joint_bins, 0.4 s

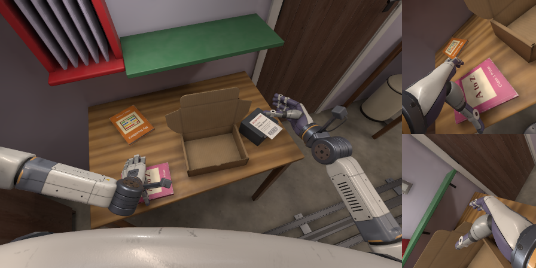R joints -3 35 -10 108 50 -22 81, 568 -211 242, 48 87 -12, 84 -49 -24, 96, tips 15 -12 123, 21 106 124, 4 106 125, -13 107 122, -28 104 102. L joints 56 51 -121 124 -1 -81 124, 351 219 44, 2 1 -100, -95 -31 -2, 96, tips 15 36 106, 21 -129 107, 4 -130 108, -13 -131 104, -31 -125 83. Torso joints 773. Base. Head 3 57. Camera 120 4 731, 54 3 -84, 6 -100 0

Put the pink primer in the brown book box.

128 128 128 128 128 128 128 255 128 128 128 128 128 128 128 128 128 128 128 128 128 128 128 123 125 128 120 125 132 130 255 128 124 132 128 132 132 128 132 132 128 132 132 130 131 132 128 128 128 128 128 128
